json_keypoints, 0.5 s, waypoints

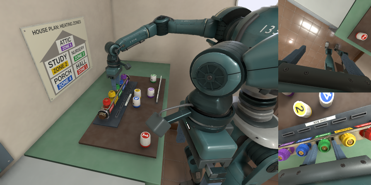R 567 -278 107, 0 0 -100, 30 95 0, 45. L 370 270 236, 0 0 -100, 0 -100 0, 110. Base. Camera 488 437 520, -6 -84 -54, -100 7 0
{"right": {"points": [567.5, -277.8, 226.6, 557.5, -308.7, 106.7, 576.9, -247.2, 106.5]}, "left": {"points": [369.7, 269.8, 355.9, 369.6, 204.9, 235.8, 369.7, 334.9, 235.9]}, "base": [0.0, 0.0, 0.000]}

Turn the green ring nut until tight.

{"right": {"points": [567.4, -277.8, 226.9, 591.3, -300.0, 107.0, 543.6, -256.5, 106.8]}, "left": {"points": [369.6, 269.2, 356.0, 369.6, 204.3, 235.9, 369.6, 334.3, 236.1]}, "base": [0.0, -0.1, 0.000]}
